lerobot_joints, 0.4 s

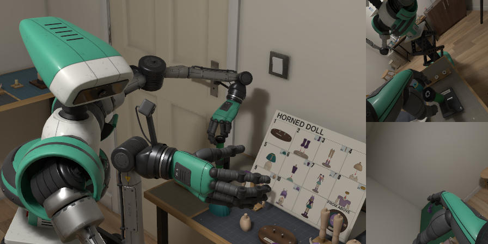R joints 48 35 31 136 22 -96 96, 453 -440 543, 97 24 -3, 24 -97 -5, 96, tips 15 -12 123, 21 106 124, 4 106 125, -13 107 122, -28 104 102. L joints 114 56 -119 53 131 -109 -138, 481 446 168, 1 0 -100, 69 72 0, 56, tips 17 -11 125, 23 -81 126, 6 -83 125, -10 -41 60, -21 -40 54. Torso joints 203. Base. Camera 319 -1278 1003, 2 91 -41, 100 -2 0
{"right_j1.pos": 47.9, "right_j2.pos": 34.6, "right_j3.pos": 31.3, "right_j4.pos": 135.5, "right_j5.pos": 22.4, "right_j6.pos": -96.1, "right_j7.pos": 96.5, "right_grip.pos": 100, "right_thumb_x.pos": 15.0, "right_thumb_y.pos": -12.0, "right_thumb_z.pos": 123.1, "right_index_x.pos": 21.1, "right_index_y.pos": 105.7, "right_index_z.pos": 124.2, "right_middle_x.pos": 4.0, "right_middle_y.pos": 106.3, "right_middle_z.pos": 125.3, "right_ring_x.pos": -12.5, "right_ring_y.pos": 106.7, "right_ring_z.pos": 121.6, "right_little_x.pos": -28.1, "right_little_y.pos": 104.4, "right_little_z.pos": 102.2, "left_j1.pos": 114.0, "left_j2.pos": 56.1, "left_j3.pos": -119.3, "left_j4.pos": 53.3, "left_j5.pos": 131.3, "left_j6.pos": -108.6, "left_j7.pos": -138.1, "left_grip.pos": 58, "left_thumb_x.pos": 17.1, "left_thumb_y.pos": -11.1, "left_thumb_z.pos": 124.6, "left_index_x.pos": 23.3, "left_index_y.pos": -81.1, "left_index_z.pos": 125.6, "left_middle_x.pos": 5.7, "left_middle_y.pos": -83.0, "left_middle_z.pos": 125.1, "left_ring_x.pos": -10.0, "left_ring_y.pos": -40.8, "left_ring_z.pos": 59.8, "left_little_x.pos": -21.4, "left_little_y.pos": -39.7, "left_little_z.pos": 54.3, "t1.pos": 203.1, "forward.pos": 0.0, "left.pos": 0.0, "turn_left.pos": 0.0}

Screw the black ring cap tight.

{"right_j1.pos": 48.0, "right_j2.pos": 34.6, "right_j3.pos": 31.3, "right_j4.pos": 135.6, "right_j5.pos": 22.4, "right_j6.pos": -96.2, "right_j7.pos": 96.5, "right_grip.pos": 100, "right_thumb_x.pos": 14.9, "right_thumb_y.pos": -12.0, "right_thumb_z.pos": 123.1, "right_index_x.pos": 21.1, "right_index_y.pos": 105.6, "right_index_z.pos": 124.3, "right_middle_x.pos": 3.9, "right_middle_y.pos": 106.3, "right_middle_z.pos": 125.3, "right_ring_x.pos": -12.6, "right_ring_y.pos": 106.7, "right_ring_z.pos": 121.6, "right_little_x.pos": -28.1, "right_little_y.pos": 104.3, "right_little_z.pos": 102.2, "left_j1.pos": 119.1, "left_j2.pos": 61.8, "left_j3.pos": -117.8, "left_j4.pos": 61.0, "left_j5.pos": 130.1, "left_j6.pos": -107.6, "left_j7.pos": -130.7, "left_grip.pos": 74, "left_thumb_x.pos": 15.0, "left_thumb_y.pos": -3.4, "left_thumb_z.pos": 124.5, "left_index_x.pos": 23.3, "left_index_y.pos": -89.3, "left_index_z.pos": 125.7, "left_middle_x.pos": 6.0, "left_middle_y.pos": -90.0, "left_middle_z.pos": 124.5, "left_ring_x.pos": -9.7, "left_ring_y.pos": -40.2, "left_ring_z.pos": 65.1, "left_little_x.pos": -21.5, "left_little_y.pos": -39.4, "left_little_z.pos": 57.9, "t1.pos": 203.2, "forward.pos": 0.0, "left.pos": -0.1, "turn_left.pos": 0.0}
